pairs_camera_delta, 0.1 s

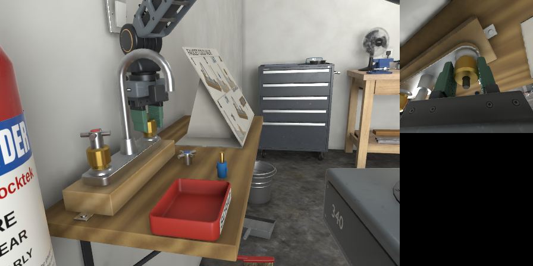R -122 -22 674, 4 96 27, 60 -24 76, 37. Base. Camera 240, -4 -96 -26

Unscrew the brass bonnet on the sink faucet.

position x=+0 y=+0 z=+0 rotation rx=-1.0 ry=-25.4 rz=-7.0 grip=-9 | base forward=+0 left=+0 turn_left=+0.0
